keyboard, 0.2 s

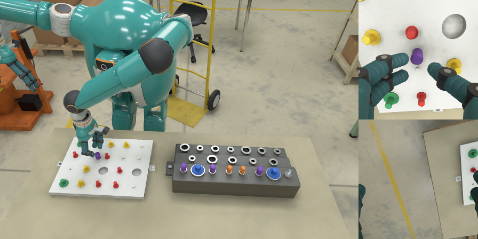R -579 554 774, 0 100 0, 97 0 -23, 126, tips 0 -75 146, 12 74 147, -12 74 147. L -315 759 642, 2 100 3, -23 4 -97, 23, tips 0 20 146, 12 -19 147, -12 -19 146. Base. Camera 830, 0 69 73, 100 0 0

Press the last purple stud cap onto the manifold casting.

L> d1 f17 w1 x2 thumb 0 -2 1 index 0 1 0 middle 0 1 0
